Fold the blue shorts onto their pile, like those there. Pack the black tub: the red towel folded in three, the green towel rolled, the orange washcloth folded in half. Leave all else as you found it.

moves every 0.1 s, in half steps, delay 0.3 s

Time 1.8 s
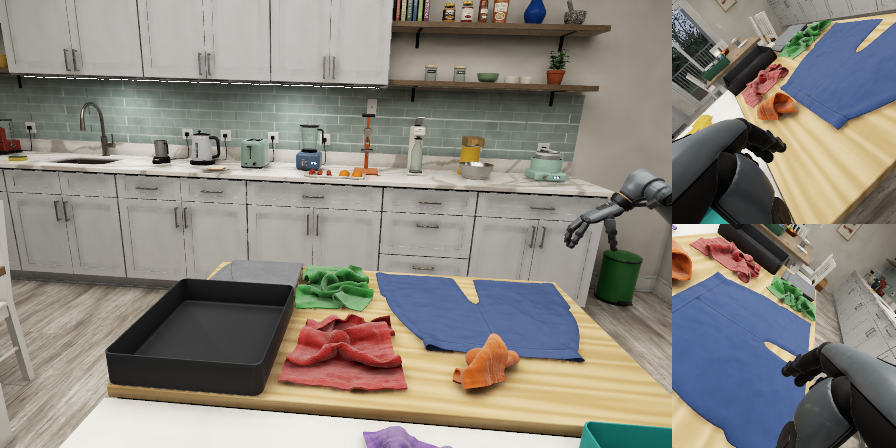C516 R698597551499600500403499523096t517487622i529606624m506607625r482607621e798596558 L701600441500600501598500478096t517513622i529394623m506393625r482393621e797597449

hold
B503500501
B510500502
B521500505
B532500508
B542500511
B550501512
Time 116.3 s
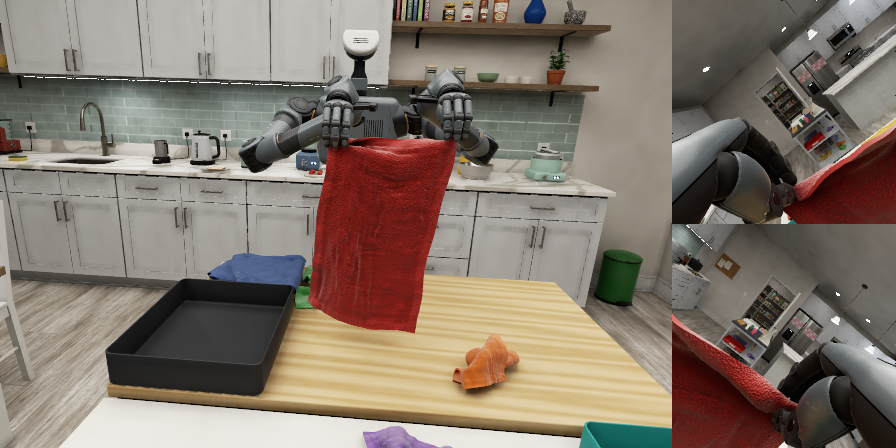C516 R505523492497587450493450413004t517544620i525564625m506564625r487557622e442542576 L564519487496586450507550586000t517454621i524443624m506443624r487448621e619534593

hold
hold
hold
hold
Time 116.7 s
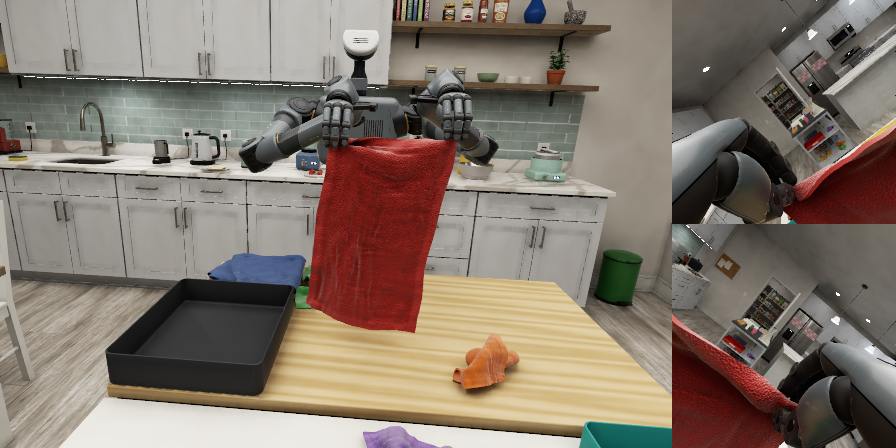C516 R505523492497587450493450413004t517544620i525564625m506564625r487557622e442542576 L564519487496586450507550586000t517454621i524443624m506443624r487448621e619534593

hold
hold
hold
hold
hold
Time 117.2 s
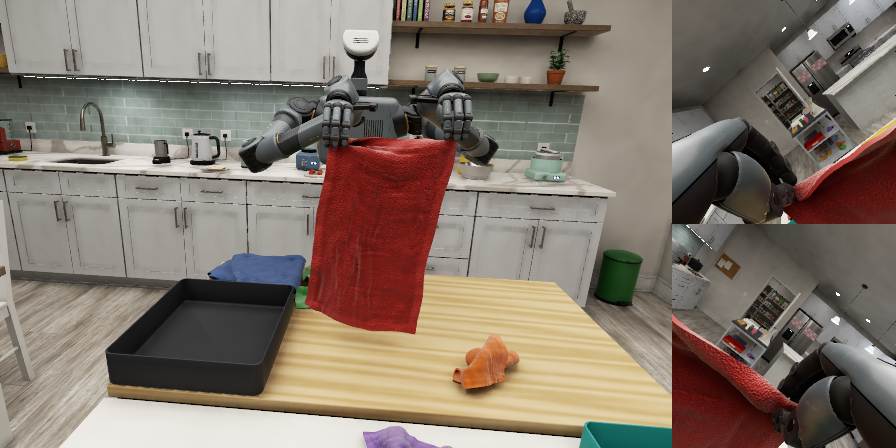C516 R505523492497587450493450413004t517544620i525564625m506564625r487557622e442542576 L564519487496586450507550586000t517454621i524443624m506443624r487448621e619534593

hold
hold
hold
hold
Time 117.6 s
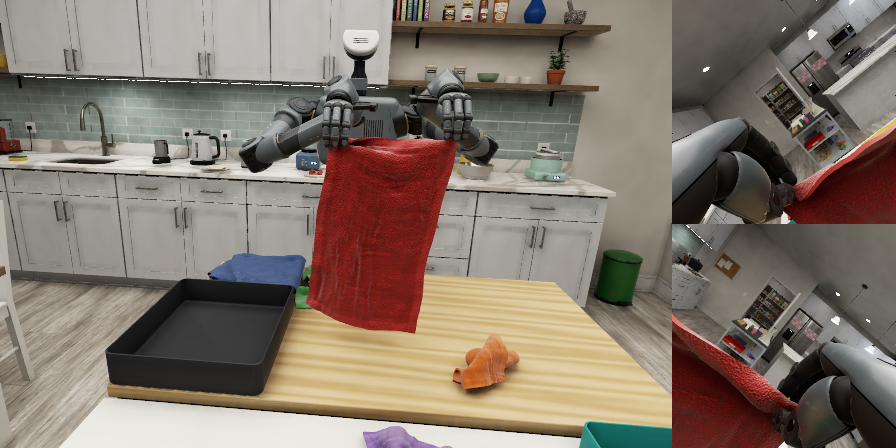C516 R505523492497587450493450413004t517544620i525564625m506564625r487557622e442542576 L564519487496586450507550586000t517454621i524443624m506443624r487448621e619534593

hold
hold
R517500498 L516496496
R536502493499500502500 L535494488
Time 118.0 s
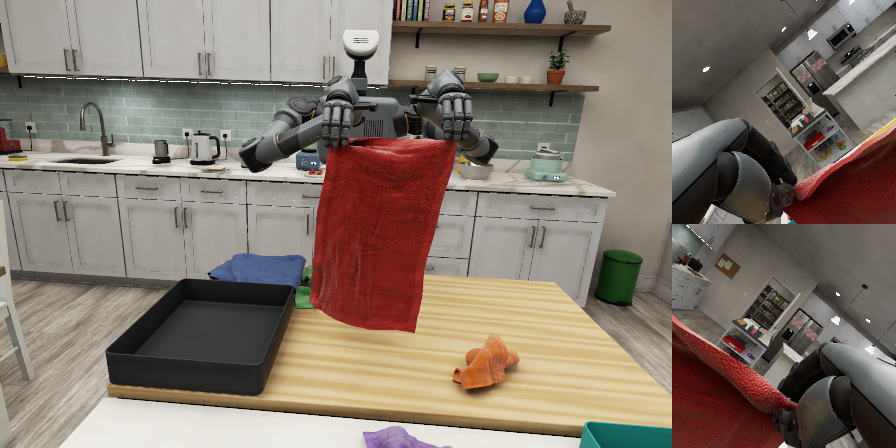C516 R505523492497587450493450413004t517544620i525564625m506564625r487557622e442542576 L564519487496586450507550586000t517454621i524443624m506443624r487448621e619534593

R554504490 L553494485
R564506489 L565496485
R567506488 L567496488502498501500
R565508492e546486485 L565496492
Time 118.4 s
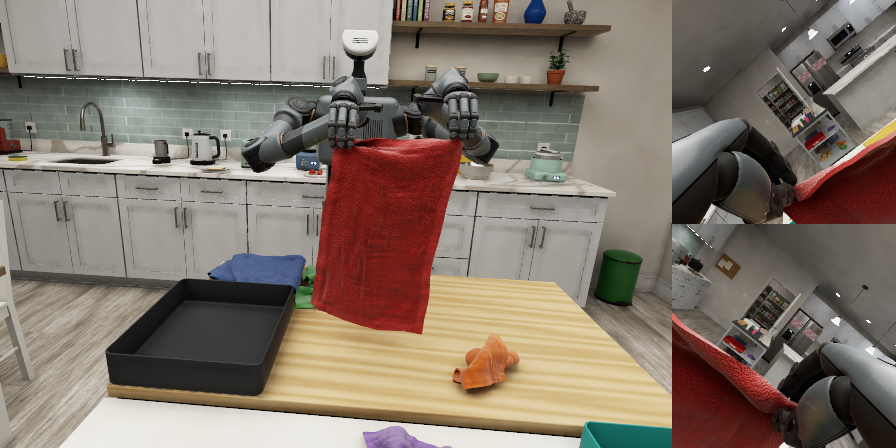C516 R511523490496587450493450414004t517544620i525564625m506564625r487557622e447541574 L570518485496586450507550586000t517454621i524443624m506443624r487448621e621533594

R562508492e545486487 L563498495500500500500
R562506492e547486488 L565502496
R569510497 L570506499
R573512501 L574510504
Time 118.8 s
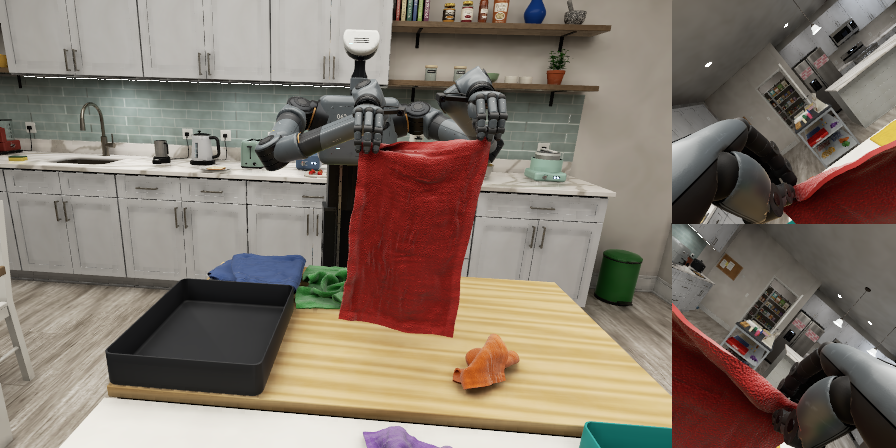C516 R526525488496587450493450414004t517544620i525564625m506564625r487557622e457539570 L585517483496587450506550586000t517454621i524443624m506443624r487448621e625531598

R563516507 L566516513
R547518514 L550520522
R525522521 L523524528
R507524527 L507528532501500498500
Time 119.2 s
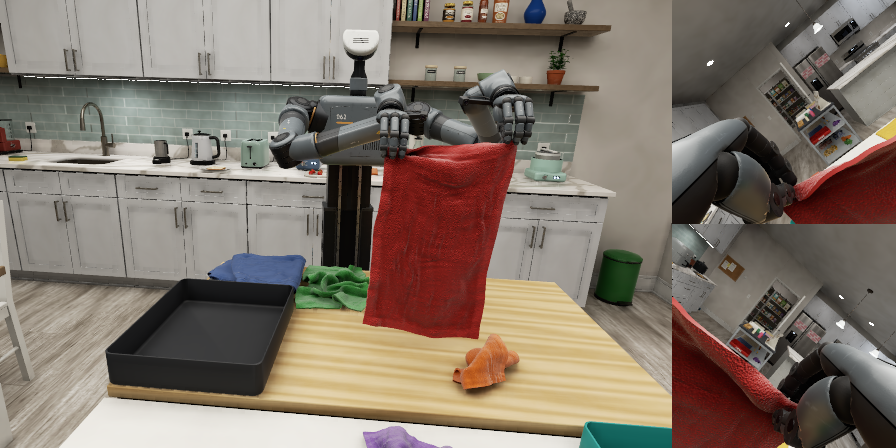C516 R540528488496587450493450414004t517544620i525564625m506564625r487557622e469537568 L600520484496586450506550586000t517454621i524443624m506443624r487448621e631532604

R499530534 L498534538503500499500
R499534541503500499500 L500538544e524514546
R502538548 L503544550503500499500
R505540551502500501500e487528514 L505546554
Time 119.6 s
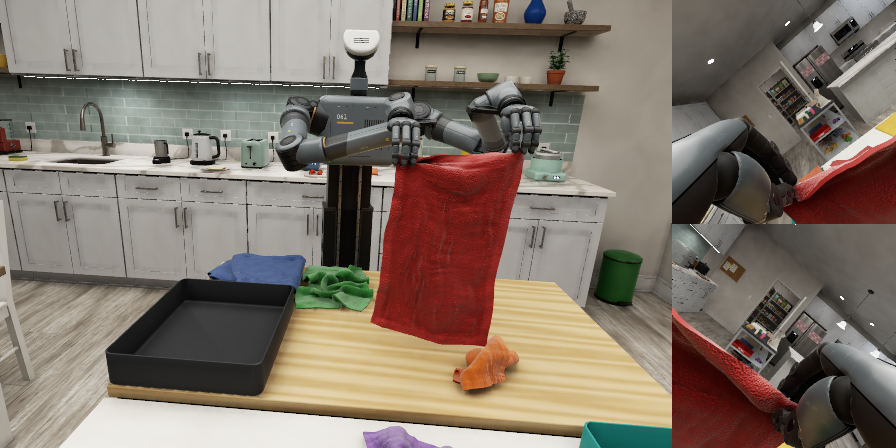C516 R544533493496587450493450414004t517544620i525564625m506564625r487557622e470541570 L603526490496587450506550587000t517454621i524443624m506443624r487448621e635535611

R505544554502500501500e487526514 L504548556504500500500
R503544555504500500500 L502550557
R503544555 L502550557504500500500
R503544555504500500500 L502550557
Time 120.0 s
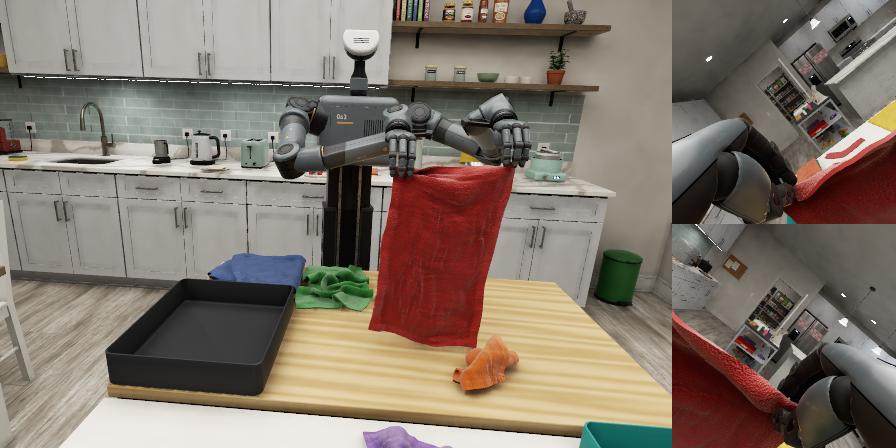C516 R545542504496587452493451413004t517544620i525564625m506564625r487557622e467547573 L604536502496588452506548587000t517454621i524443624m506443624r487448621e640539623

R504544553 L504548553503500499500
R505542551504500500500 L505548551503502499500
R504542549 L503546550504502500500
R503542546503500499500e494520515 L501546549504500500500
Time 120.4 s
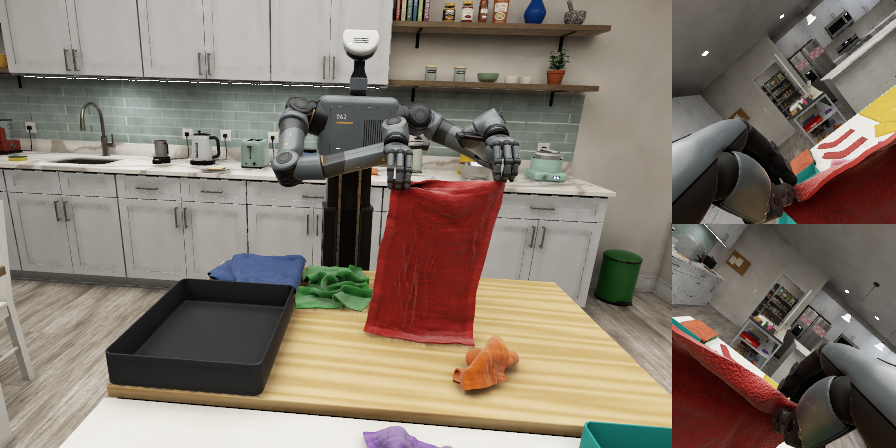C516 R545552515496589454493454412004t517544620i525564625m506564625r487557622e466554577 L605546514497589454506547588000t517454621i524443624m506443624r487448621e642543636

R503542546504500500500 L502546548504500500500
R502542545 L503546546505500499500
R503542546503500499500 L503546546
R503542546504500500500 L502546548503500499500
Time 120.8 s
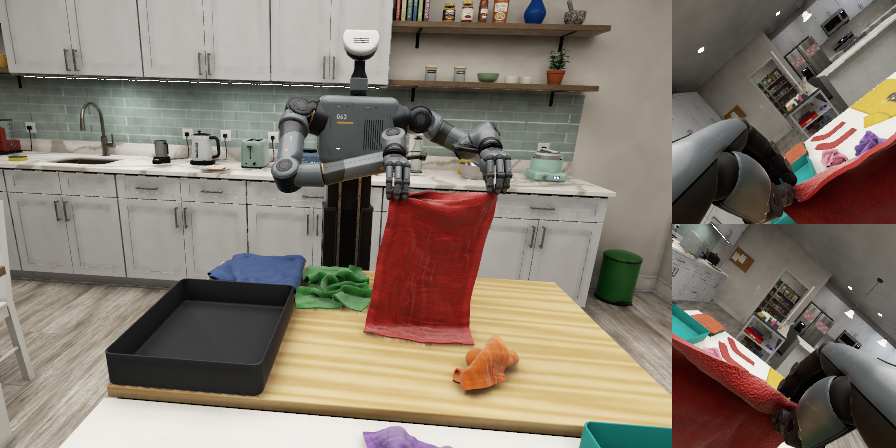C516 R546561525496590456493456411004t517544620i525564625m506564625r487557622e465559581 L605556525496590456506544589000t517455621i524443624m506443624r487448621e643545648

R505542547 L502548548504500500500
R503544546503500499500 L502546548
R502544545504500500500e494518518 L502546548503500499500
R502542545504500500500e495516516 L502546545503500499500
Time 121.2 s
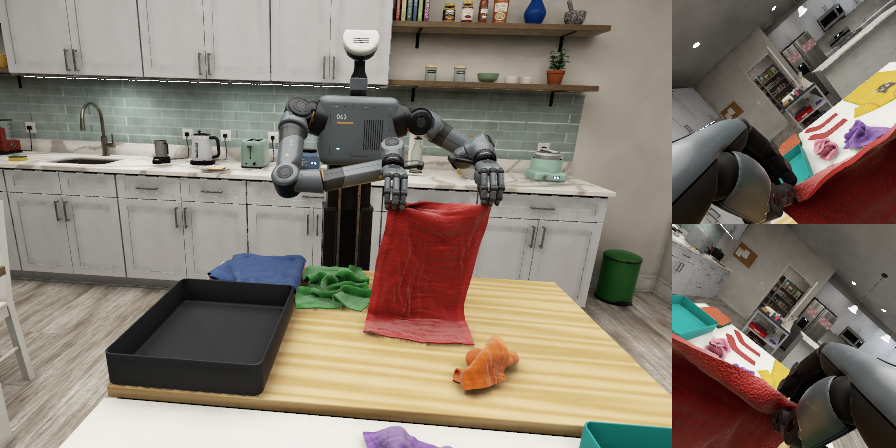C516 R547570535496591458493458410004t517544620i525564625m506564625r487557622e464564586 L606566535497591458507542590000t517455621i524443624m506443624r487448621e642548659

R503542546e498518520 L502548545504500500500
R503544546503500499500e499518522 L502548548504500500500
R503544546504500500500 L502546548504500500500
R503544546 L503546546
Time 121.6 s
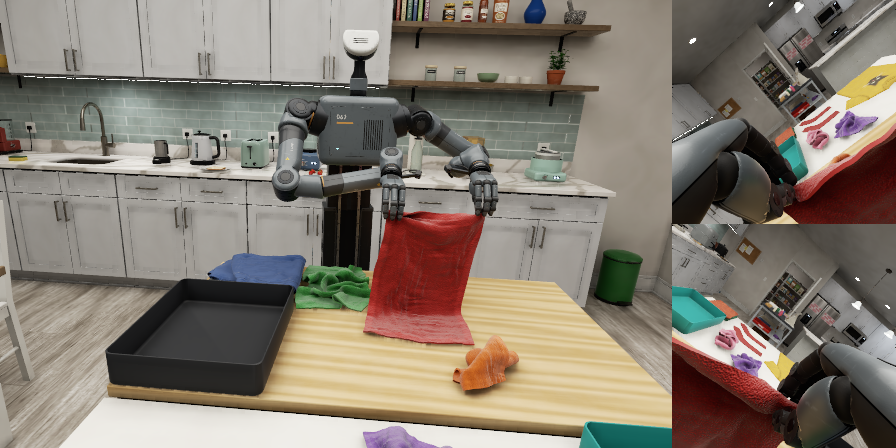C516 R548580545496592460493460409004t517543621i525564625m506564625r487557621e463568590 L607576545497592460507540591000t517455621i524443624m506443624r487448621e638550671

R502544545503500499500 L503546546503502499500
R503544543503500499500 L503548546504502500500
R504544544504500500500 L502548545504500500500
R504544544 L503548546504500500500
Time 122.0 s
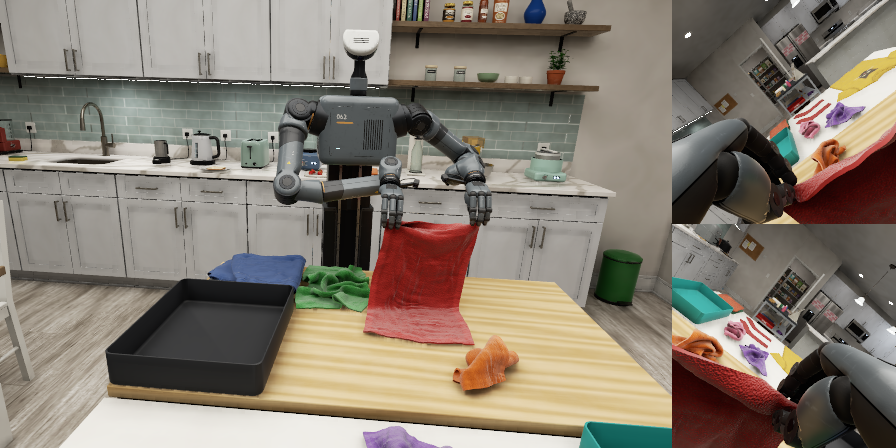C516 R548589555497592462493462408004t517543621i525563625m506564625r487557621e463572595 L608586555497592462507538592000t517455621i524443624m506443624r487448621e634551682

R503544543503500499500e499512518 L503548546
R502544545503500499500 L503548546503500499500
R503544543503500499500 L502548545503500499500
R503544543504500500500 L502548545504500500500
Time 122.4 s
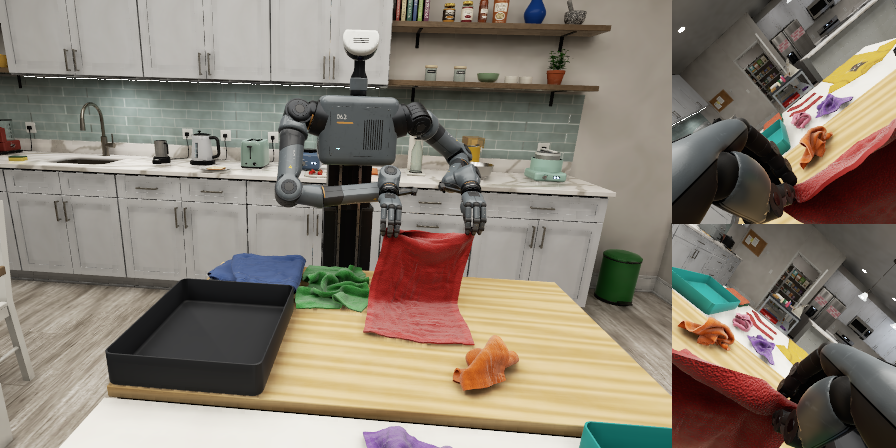C516 R549599564497593464492464407004t517543621i525563625m506564625r487557621e463576600 L608596565497593464507536593000t517455621i524443624m506443624r487448621e629550691

R503544543504498500500 L503548546
R503544543t504523488 L503548546503500499500
R503546543503500499500e504510521 L502548545503500499500
R503546543e505510519 L503548543504500500500
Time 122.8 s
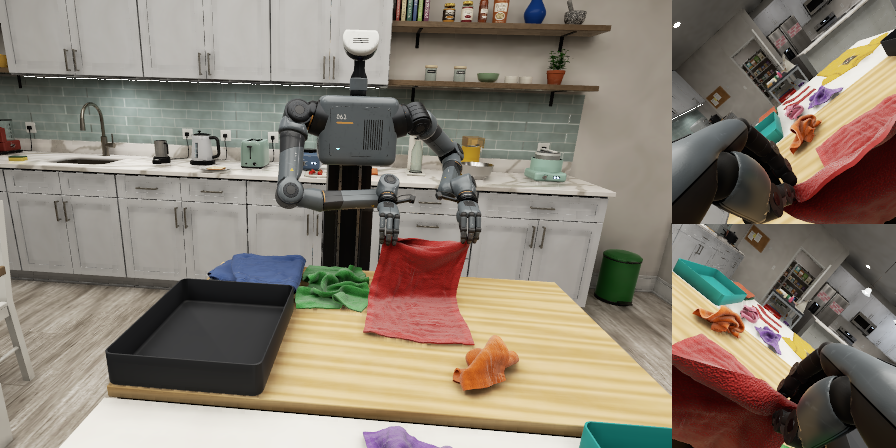C516 R550607572497594466492466406004t517543621i525563625m506564625r487557621e464578604 L609605574497594466507534594000t517455621i524443624m506443624r487448621e624550697

R503540539503500499500e505510519 L502544540
R501534533504500500500e502508520 L503538534
R502526524 L501528526
R502518517 L501518519503500499500
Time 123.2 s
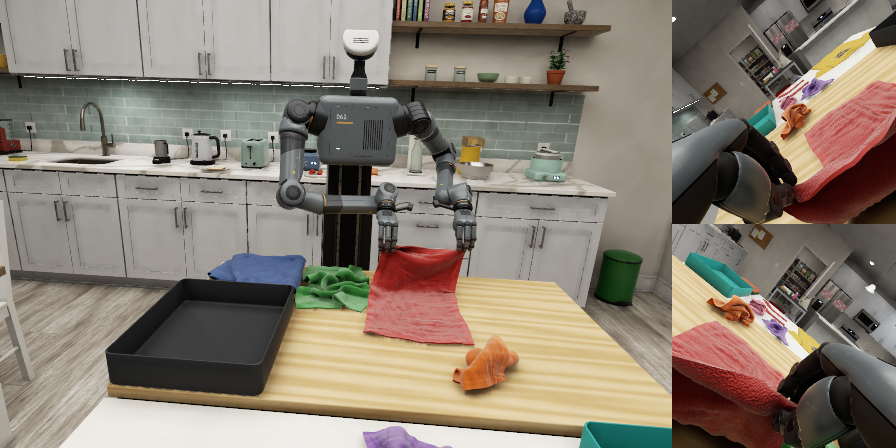C516 R551618582497595468493468406004t517543621i525563625m506564625r487557621e464581610 L610617584497595468507532595000t517455621i524443624m506443624r487448621e617549705

R501510510 L501510510
hold
hold
hold
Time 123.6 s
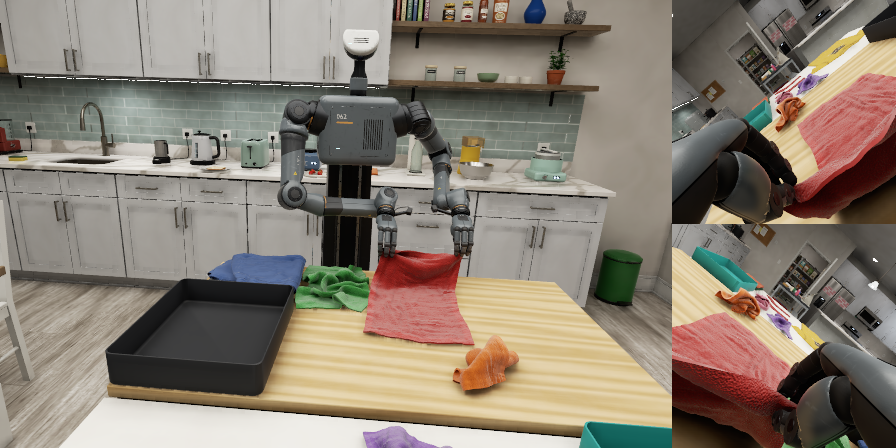C516 R551622586497595469493469405004t517543621i525563625m506564625r487557621e465582612 L610621589498595469507531595000t517455621i524443624m506443624r487448621e615549707

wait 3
L499498497
hold
L500500500
hold
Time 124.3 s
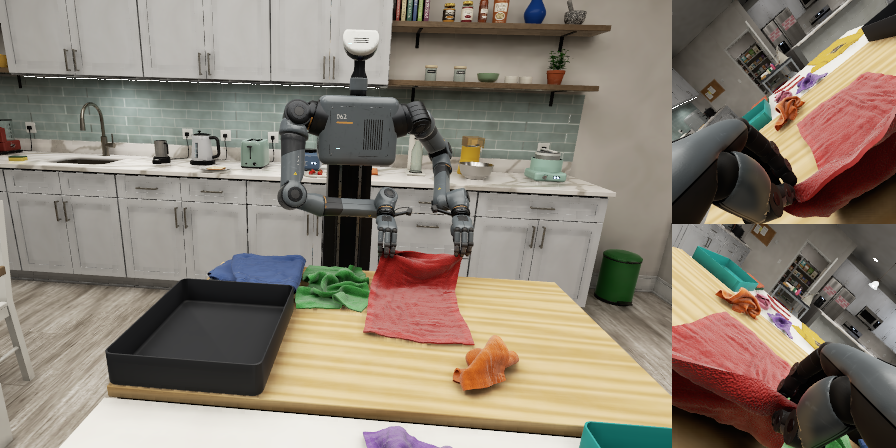C516 R551623586497595469493469405004t517543621i525563625m506564625r487557621e465582612 L610621589498595470507530595000t517455621i524443624m506443624r487448621e615549707

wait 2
R499506506503500499500 L500506507
R498514515505500499500 L502516517
R498520524508500498500 L503524527503502499500
R498526527510500499500 L502528532
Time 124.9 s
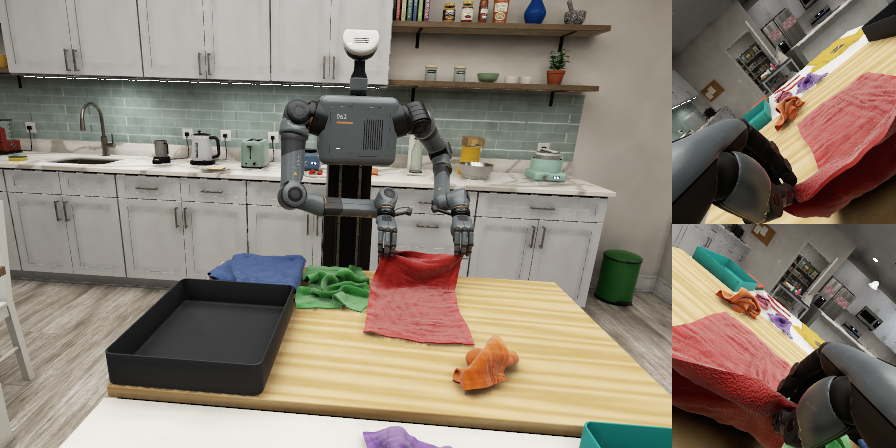C516 R551623587497595470492470405004t517543621i525563625m506564625r487557621e465582613 L610621589498595470507530595000t517455621i524443624m506443624r487448621e615549707

R499528530510500499500 L504532533504500500500
R499528530510500499500 L505534531504500500500
R498528527510500499500 L503532530
R499530525510500499500e498504508 L502534529503500499500
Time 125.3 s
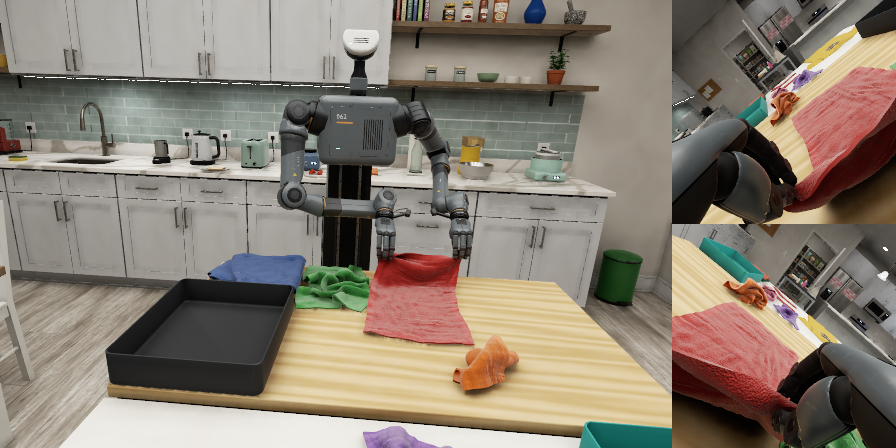C516 R551628592498597476492476403004t517543621i525563625m506563625r487557621e464583616 L611627595498596472507529596000t517455621i524443624m506443624r487448621e613547709

R498532527512500500500 L502534529505500499500
R497530526512498500500 L503534527505500499500
R498530527511500497500 L504536525504500500500
R498532524510500499500 L502536524504500500500
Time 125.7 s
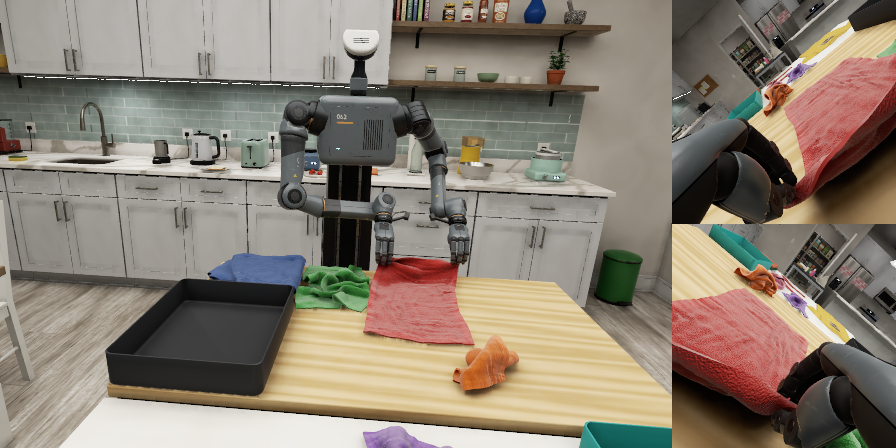C516 R550635598499599483492483402004t517543621i525563625m506563625r487557621e464584619 L611635602498597474508526596000t517455621i524443624m506443624r487448621e611548711

R499530522510500499500 L501534522505500499500
R499526518510500499500 L503530518
R499520513507500500500 L502522513503500499500
R497514510504500500500 L501516510
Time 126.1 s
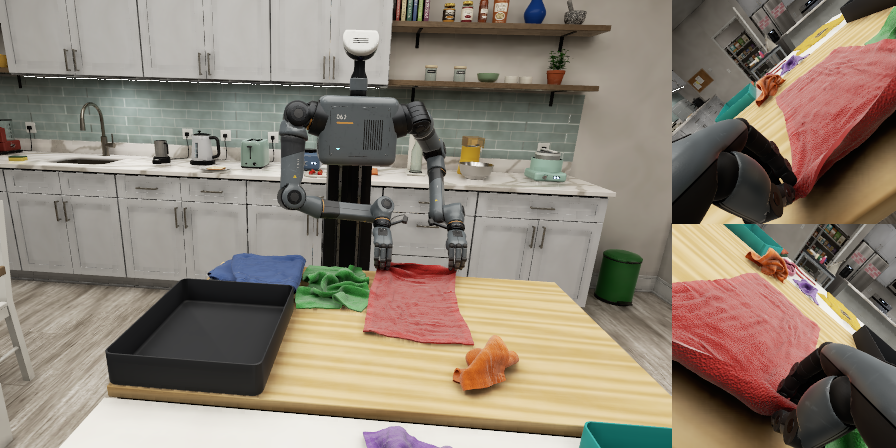C516 R550642604500600491492491401004t517542621i525563624m506563625r487557621e463585622 L612642607498597477508523597000t517455621i524443624m506443624r487448621e609549711

R497508505
L501502503
hold
hold
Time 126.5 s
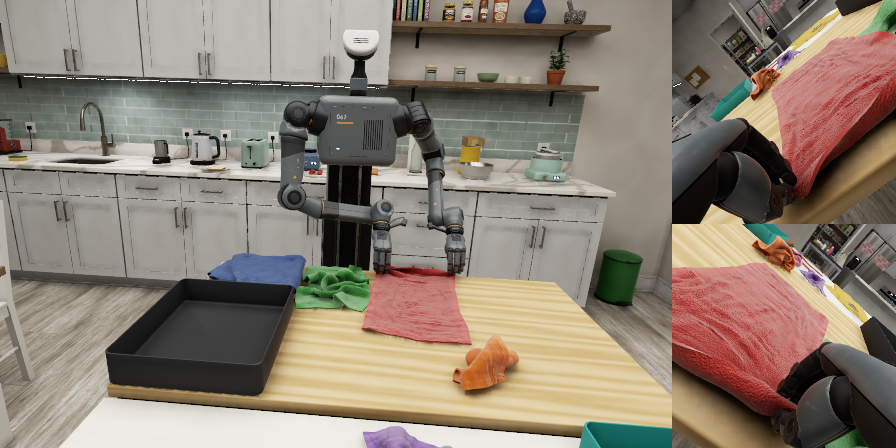C516 R550645606500600495492495400004t517542621i525563624m506563625r487557621e463586624 L612646609498598479508521597000t517455621i524443624m506443624r487448621e608550711

Rt503524488
R500500500t503523489i498482494m500489496
R500500500503500499500t502516493i499485495m500491497
Rt500501499i500494498m500496498r500504500
R499500502503500499500t500490502i500501500m500501500r499507500
Rt499489502i500501500m500500499r499505500
R500500500502500501500t500486501i500505500m500505500r499507500
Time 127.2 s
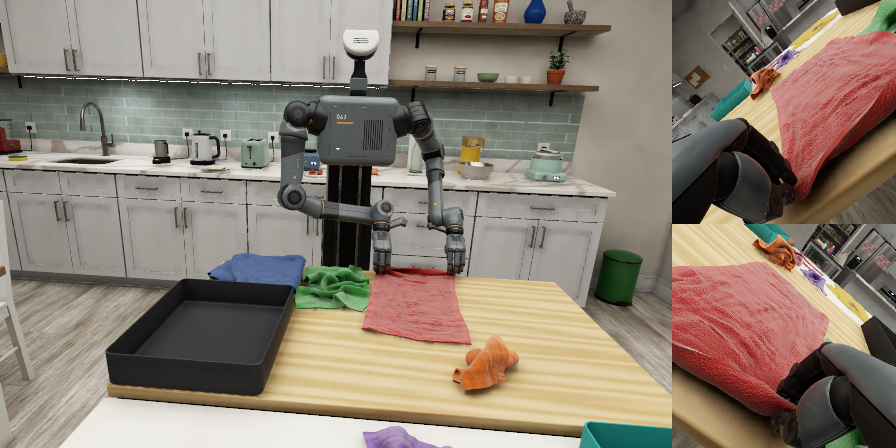C516 R550645606500600495492495400005t517542621i525563625m506563625r487557621e463586624 L612646609498598479508521597000t517455621i524443624m506443624r487448621e608550711

R500500500502500501500t500492501i500502500m500502500r500503500
R500502500503500499500t500493500i501506500m500507500r499507500
R500502500503500499500t500499500i500502500m500503500r500503500
Rt500495500i501507500m500507500r499507500
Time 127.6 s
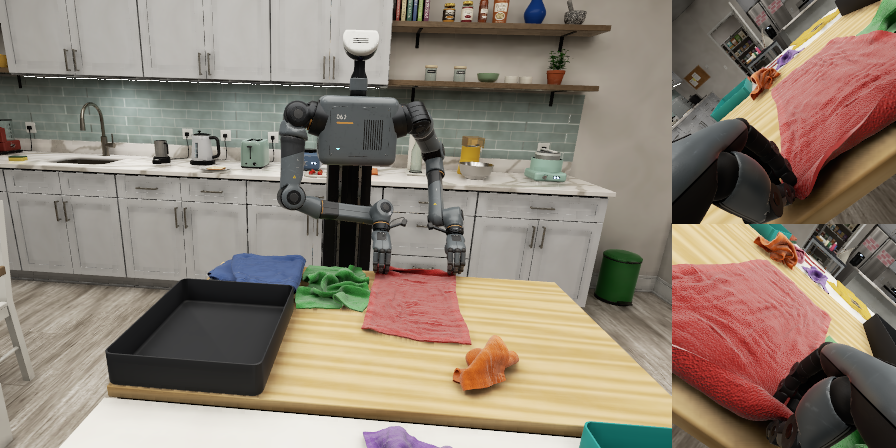C516 R550645606500600497492497400022t517527623i525565625m506565624r486565621e463586624 L612646609499598479508521597000t517455621i524443624m506443624r487448621e608550711

R500500500502500501500t500499500i500502500m500502500r500502500
Rt500494500i501507500m500506500r499506500
R502500501503500499500t500498500i500502500m500501500r500502500
Rt500494500i500505500m500505500r500505500
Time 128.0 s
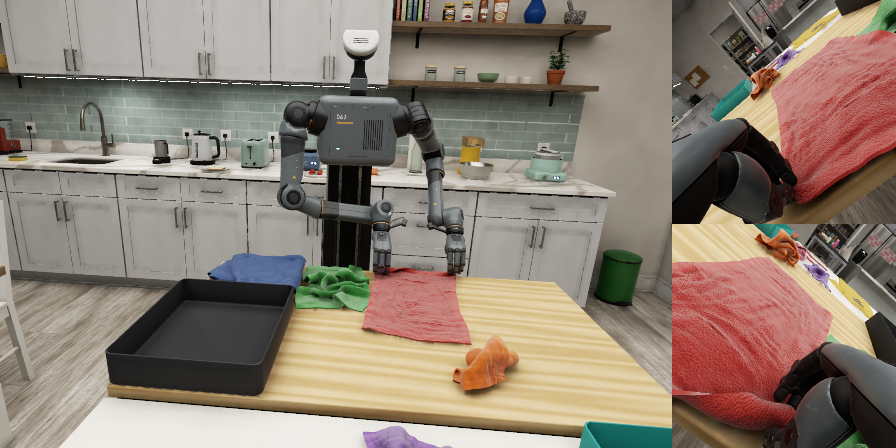C516 R550645606500600498492498400030t517524624i526569625m506570625r485570621e463586624 L612646609499598479508521597000t517455621i524443624m506443624r487448621e608550711

Rt500496500
hold
hold
hold
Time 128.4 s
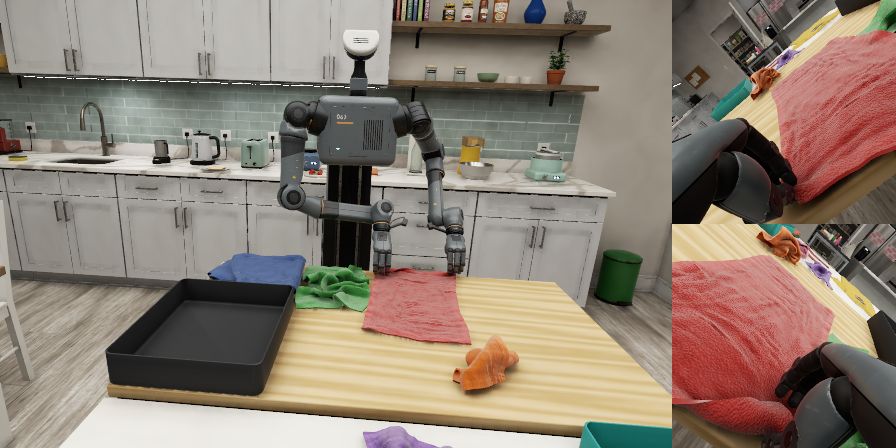C516 R550646606500600500492500400041t517518624i526575625m506575625r485576621e463586624 L612646609499598479508521597000t517455621i524443624m506443624r487448621e608550711

R499502509e500498496
R501504519
R500504528500498500500
R500502535 Lt504476488i499517493
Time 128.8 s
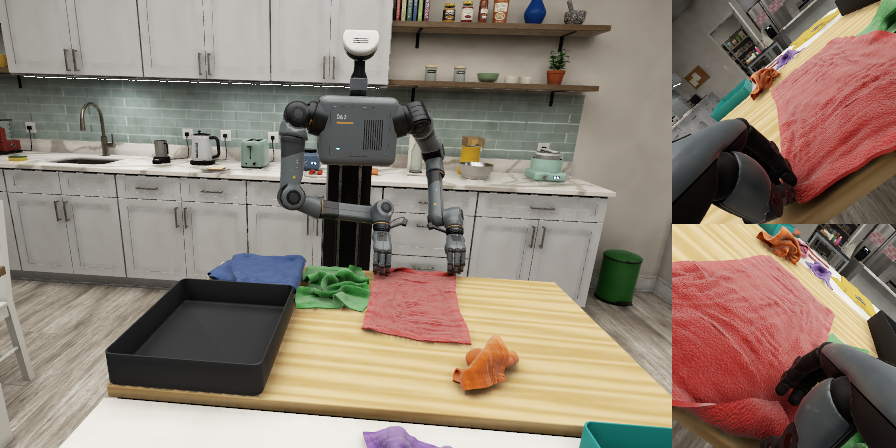C516 R550646607500600500492500400045t517516624i526577625m506577625r485577621e463586624 L612646609499598479508521597000t517455621i524443624m506443624r487448621e608550711

R500502539 Lt503484492i499513495m500506497r500498500
R502502540 L501500503t501499499i500504498m500501499r500495500
R502500540 Lt500513502i500495500m500495500r499492500
R502498540 Lt500512503i500498501m500497501r500495500
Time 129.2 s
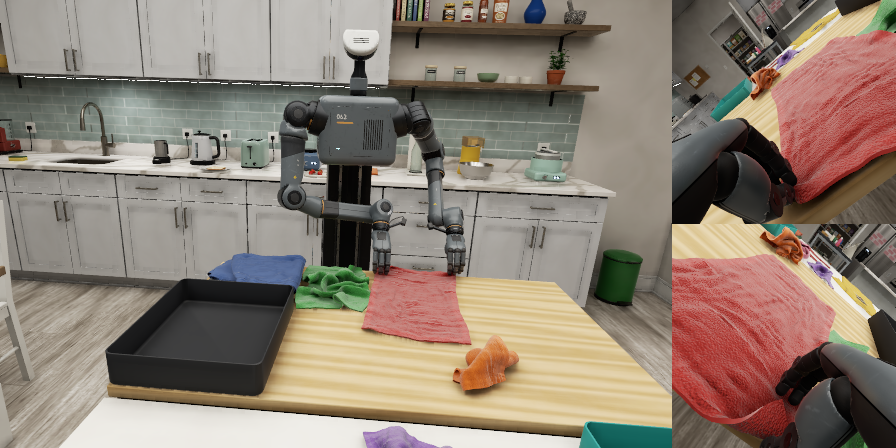C516 R550646613500600500493500400045t517516624i526577625m506577625r485577621e464586627 L612646609499598479508521597000t517454621i524443624m506443624r487448621e608550711

R502500536 L499500502t500518503i501492501m500492501r499492500
R501498531e507502509 Lt500507501i500495500m500495500r500496500
R500494521 L499494502502500501500t500508500i501489500m500490500r499492500
R500490512 L499486502504500500500t500500499i500497500m500498500r500498500
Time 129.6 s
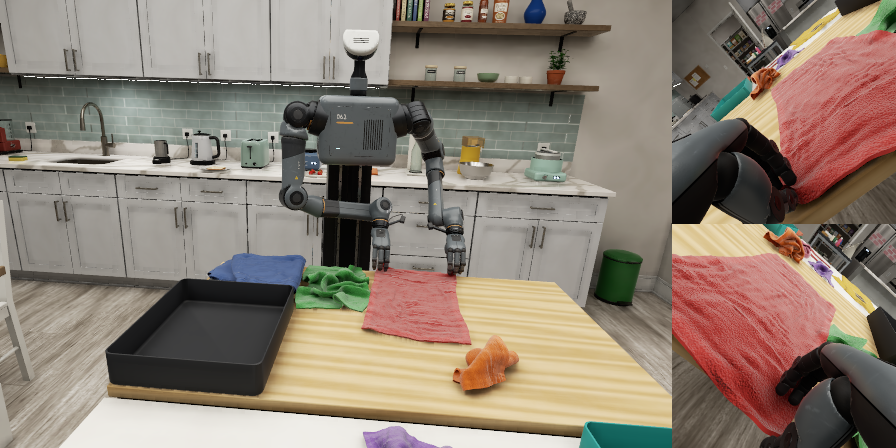C516 R551646622500600500493500400045t517516624i526577625m506577625r485577621e465587631 L612646610499598479508521597009t517465623i525440625m506439625r486440621e608550711

R501478505 L500474504507500500500t500505500i500495500m500495500r499494500
R502468504t500499500i500501500m500501500r500501500 L499464506510500499500t500503500i500499500m500499500r500497500
R499468502 L497464505512500500500t500509500i501494500m500493500r499492500
R498470499t500498500i500502500m500502500r500502500 L497470501510500499500t500503500i500499500m500499500r500497500
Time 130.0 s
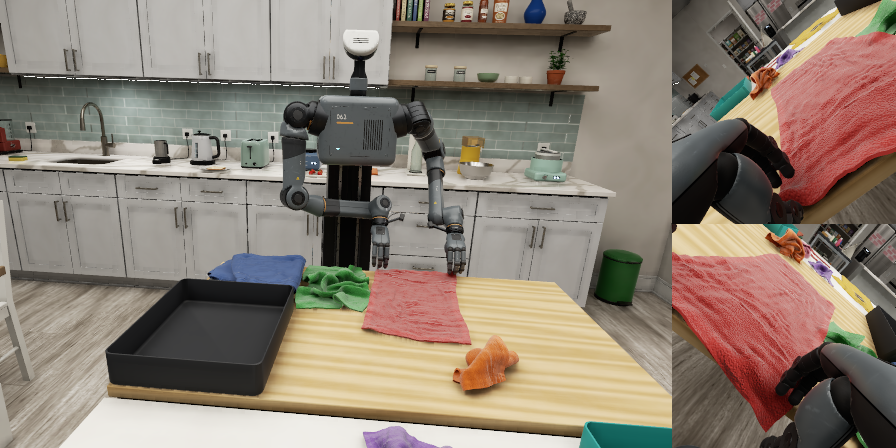C516 R551645626500600500493500400045t517516624i526577625m506577625r485577621e465587632 L612644610498598481508519598025t517473623i525431625m506432625r486434621e610547712

R500474493 L497476498509500501500t500507500i501494500m500494500r499493500
R500476488t500498500i500502500m500502500r500503500 L494478494507500500500t500502500i500498500m500498500r500498500
R498478483t500498500i500502500m500502500 L493478491507500500500t500507500i501493500m500493500r499494500
R499478478t500498500i500502500m500502500 L493478489507500500500t500502500i500499500m500499500r500499500
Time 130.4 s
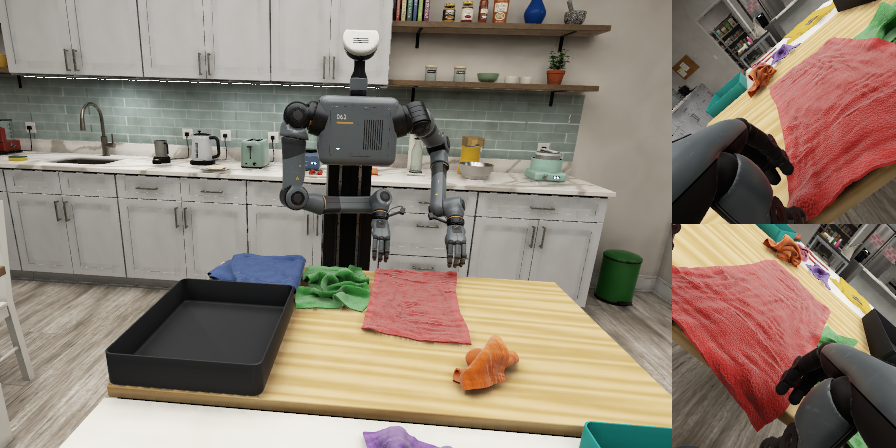C516 R551638626500600500493500400048t517515624i526578625m506579625r485579621e465587632 L612637611499599488508512599035t517479623i526428625m506427625r485427621e615541712

R500478472t500498500i500502500m500502500r500502500e499496481 L491478483507500500500t500506500i501495500m500495500r500494500
R498480468t500498500i500502500m500502500e499496478 L489478480507500500500t500502500i500498500m500498500r500498500
R497480461t500497500i500503500m500502500r500502500e496496479 L488482477507500500500t500505500i500495500m500495500r500495500
R498482460m500502500r500502500e495496481 L489484475505500499500t500502500i500498500m500498500r500499500
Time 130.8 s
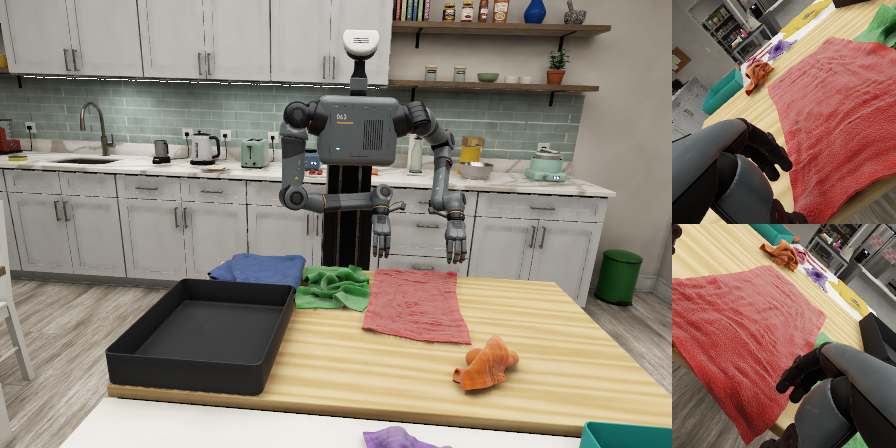C516 R551633622500600500493500400052t517513624i527581625m506581625r484581621e464587629 L610632610499600494508506599045t517484623i526423625m506422625r485423621e619538710

R497484461t500498500i500502500m500502500r500502500e497496482 L489486475505500499500t500504500i500496500m500496500r500496500
R496488463t500498500i500502500m500502500r500502500e496496484 L490488478t500502500i500498500m500498500r500498500
R498492471e496496486 L491492481503500499500t500503500i500497500m500497500r500497500
R499494478 L494496487
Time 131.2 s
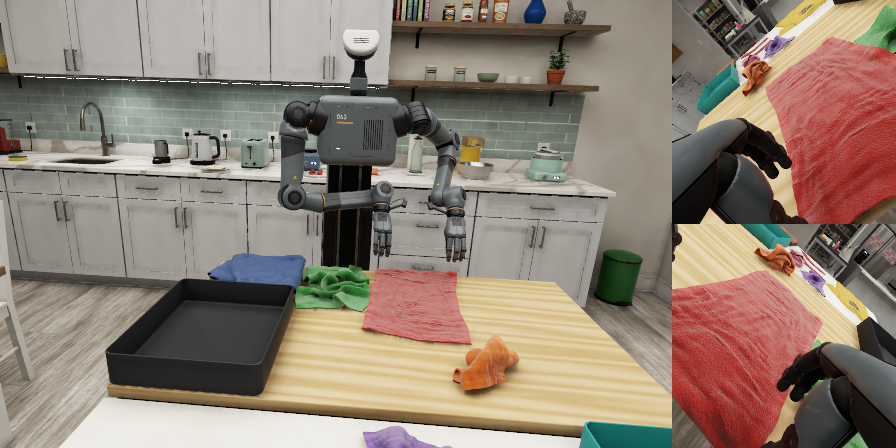C516 R550629614500600500493500400057t516510624i527583625m506583625r484583621e463586625 L608629605499600498508502600054t516488623i527419625m506418625r484418621e623539706

L497498494
Lr500499500
hold
R500500500 L500500500
